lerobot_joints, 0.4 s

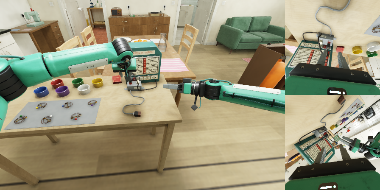R joints 92 62 -106 105 3 13 108, 662 -187 145, 52 83 -21, -70 56 45, 47. L joints 99 18 -94 83 -112 77 -112, 749 29 172, 55 1 -84, 0 100 1, 37. Torso joints 522. Camera 141 -9 523, 77 -7 -64, -9 -100 0
{"right_j1.pos": 91.6, "right_j2.pos": 61.5, "right_j3.pos": -105.7, "right_j4.pos": 105.3, "right_j5.pos": 3.3, "right_j6.pos": 13.4, "right_j7.pos": 107.7, "right_grip.pos": 43, "left_j1.pos": 99.2, "left_j2.pos": 17.9, "left_j3.pos": -93.5, "left_j4.pos": 82.5, "left_j5.pos": -112.2, "left_j6.pos": 76.8, "left_j7.pos": -112.1, "left_grip.pos": 33, "t1.pos": 521.8}

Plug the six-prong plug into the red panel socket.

{"right_j1.pos": 91.6, "right_j2.pos": 61.6, "right_j3.pos": -105.7, "right_j4.pos": 105.3, "right_j5.pos": 3.3, "right_j6.pos": 13.4, "right_j7.pos": 107.7, "right_grip.pos": 43, "left_j1.pos": 99.1, "left_j2.pos": 17.8, "left_j3.pos": -93.6, "left_j4.pos": 82.3, "left_j5.pos": -112.3, "left_j6.pos": 76.7, "left_j7.pos": -112.2, "left_grip.pos": 33, "t1.pos": 521.8}
